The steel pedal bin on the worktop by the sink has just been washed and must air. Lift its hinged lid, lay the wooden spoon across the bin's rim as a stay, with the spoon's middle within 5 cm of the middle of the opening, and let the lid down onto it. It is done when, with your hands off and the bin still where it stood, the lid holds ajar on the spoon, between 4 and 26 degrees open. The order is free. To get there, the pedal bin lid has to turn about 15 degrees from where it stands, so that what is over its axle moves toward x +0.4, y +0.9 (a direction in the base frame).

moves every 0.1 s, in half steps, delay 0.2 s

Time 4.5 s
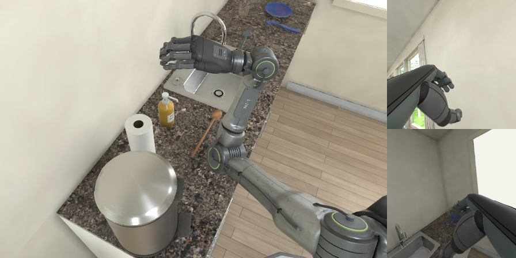C552 R719638497429560536517465592114t518487647i525624648m505625649r485625645l467623622e803648390 L492632413418553520557578528056t518481648i525407649m505408650r485406645l467404630e534699376

L525606423481464512500
L529604423480466510500
L531604421480468510500
L534604422478468511500
L535602421477470510500
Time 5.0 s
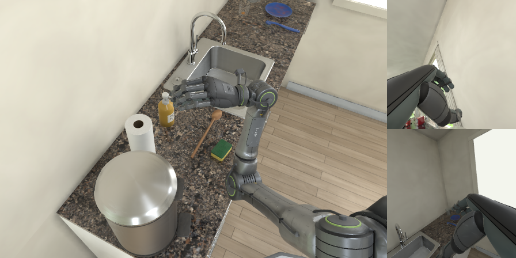C552 R719638497429560536517465592114t518487647i525624648m505625649r485625645l467623622e803648390 L497656396411545489541587528056t518481648i525407649m505408650r485406645l467404630e552726365

L538600421477470510500
L538598418477472510500
L538598418476472511500
L536598415474474509500
L534592416477474510500
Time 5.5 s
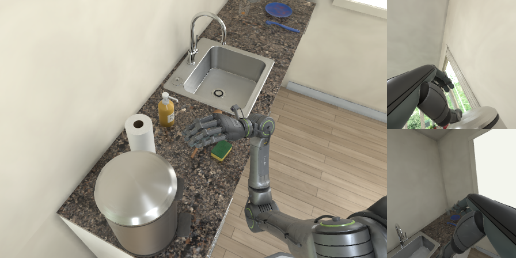C552 R719638497429560536517465592114t518487647i525624648m505625649r485625645l467623622e803649391 L506678377413533462527594520056t518481648i525407649m505408650r485406645l467404630e570746345

L530586417477476510500
L524572429482480509500
L516556442485484506500
L509534463491490504500
L503516480
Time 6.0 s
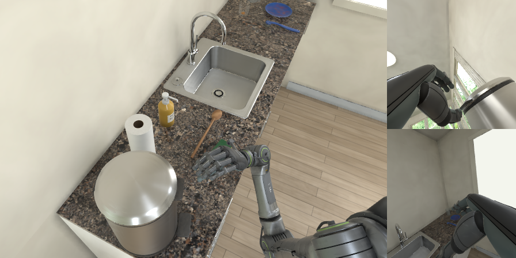C552 R719638497429560536517465592114t518487647i525624648m505625649r485625645l467623622e802649391 L513697359420518443517598507056t518481648i525407649m505408650r485406645l467404630e584757322

hold
hold
hold
hold
hold
L498500494
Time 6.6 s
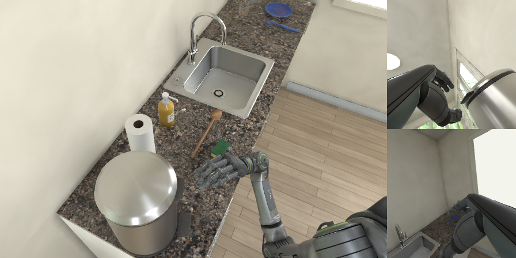C552 R719638497429560536517465592114t518487647i525624648m505625649r485625645l467623622e802649391 L514700356421515440515599504056t518481648i525407649m505408650r485406645l467404630e586758316

L497500492
hold
hold
hold
L477494490
L457488483499498498500
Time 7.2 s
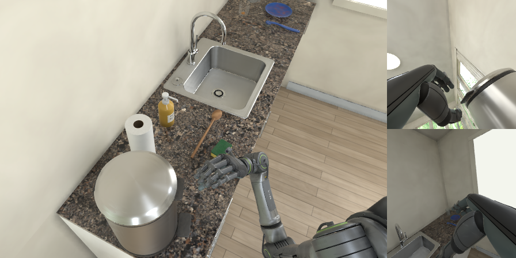C552 R719638497429560536517465592114t518487647i525624648m505625649r485625645l467623622e802649391 L514700355421515440515599504056t518481648i525407649m505408650r485406645l467404630e586758316

L440486478
L439488476
L446494475
L456494478
L472486483499502498500
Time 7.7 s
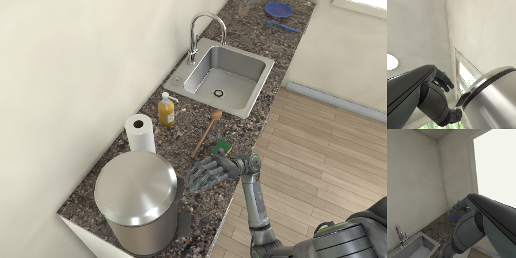C552 R719638497429560536517465592114t518487647i525624648m505625649r485625645l467623622e802649391 L505698352422515439516599504056t518481648i525407649m505408650r485406645l467404630e573758313

L486474491496502498500
L494460495492504496500
L493448498489504496500
L482430496484508495500
L468412497478512494500
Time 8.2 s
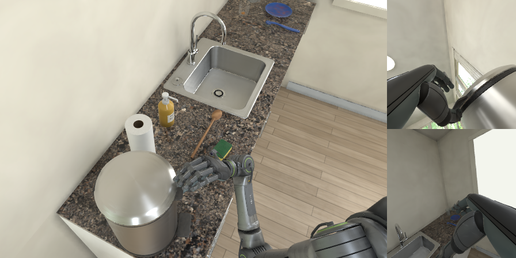C552 R719638497429560536517465592114t518487647i525624648m505625649r485625645l467623622e802649391 L499694350422515440517598501056t518481648i525407649m505408650r485406645l467404630e564757311

R498496494 L452400496471514492500
L440396498464514489500t500497500
L432400499462510489500t500497500
L424406500460506493500
L421418502460506493500t501497500
